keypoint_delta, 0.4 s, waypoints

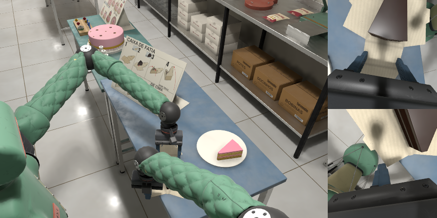R -64 949 614, -3 100 -1, 100 3 -7, 0. L 16 945 799, -1 97 -25, -100 0 6, 76. Camera 960, 0 65 76, 100 0 0

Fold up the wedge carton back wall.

R536493490496499495505499503 L496503499505501483513501518
